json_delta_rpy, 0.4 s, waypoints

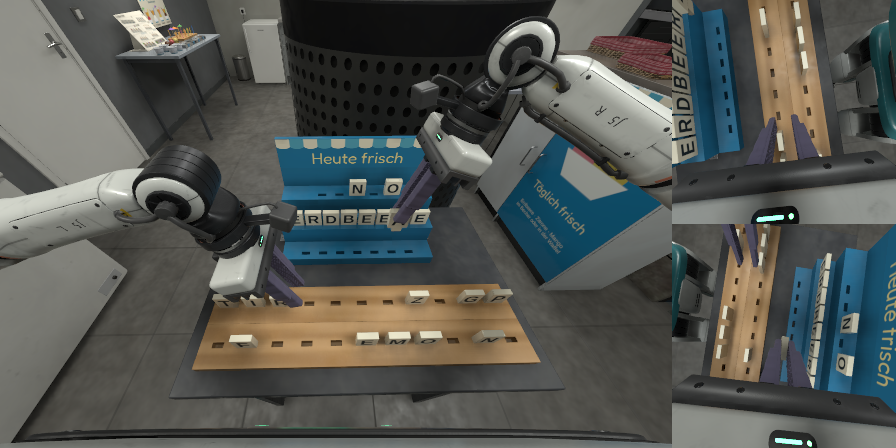R 453 -124 1047, -2 31 -95, 100 2 -1, 11. L 332 75 966, 1 -31 -95, -100 -2 0, 28. Base. Head 0 48. Camera 149 0 1353, 67 0 -74, 0 -100 0

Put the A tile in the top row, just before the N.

{"right": {"position": {"x": 114.8, "y": 111.7, "z": 19.2}, "rotation": {"roll": 0.2, "pitch": -0.6, "yaw": -0.1}, "grip": 0.00}, "left": {"position": {"x": -2.7, "y": 1.5, "z": -0.9}, "rotation": {"roll": 0.1, "pitch": 0.4, "yaw": -0.1}}, "head": {"pan": -0.1, "tilt": 0.0}}
